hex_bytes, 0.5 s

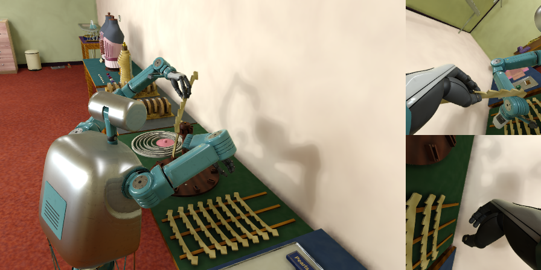R 148 765 1194, 61 61 -50, 60 5 80, 32, tips 15 23 124, 21 70 125, 4 70 126. L -65 452 1327, 35 80 -48, -60 59 55, 3, tips 15 -37 125, 21 -55 126, 4 -56 126. Base. Camera 950, 2 44 90, 100 -4 0

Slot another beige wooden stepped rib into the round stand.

86D8CDA008C3C03A29AA280080080080080080080080080081ECFBA30590774B7AFFF800800800800800800800800800800800800
